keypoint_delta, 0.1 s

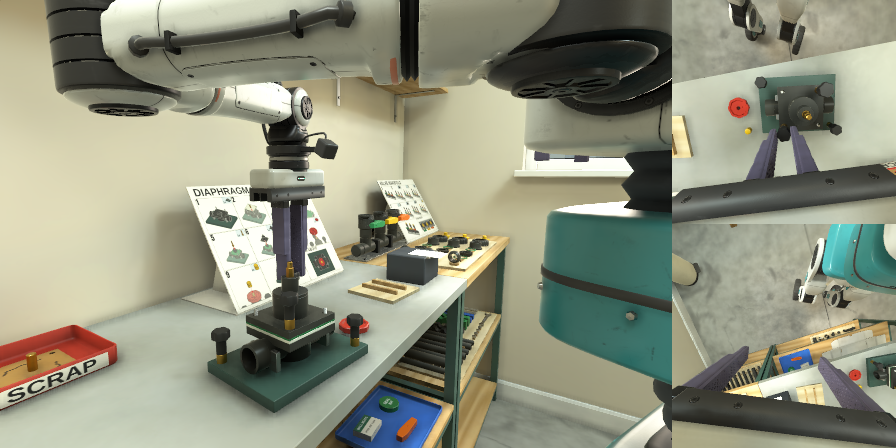R 437 -36 716, 0 100 0, -86 0 -51, 128. L -74 158 590, 0 100 1, -57 1 -82, 24. Base. Camera 1113, 0 13 99, 100 0 0

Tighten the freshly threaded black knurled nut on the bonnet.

R500499500 L500500499493500521508500479 B500500500
